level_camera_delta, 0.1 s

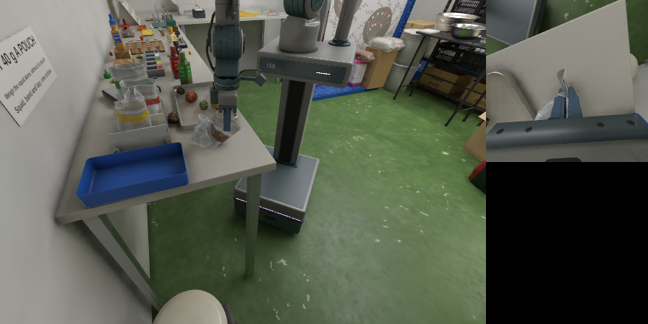R -46 356 566, -5 100 -2, 9 -1 -100, 3. Base. Camera 1236, 0 66 75, 100 0 0

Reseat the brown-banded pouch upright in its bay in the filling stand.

R500501501500500499501 B500500500
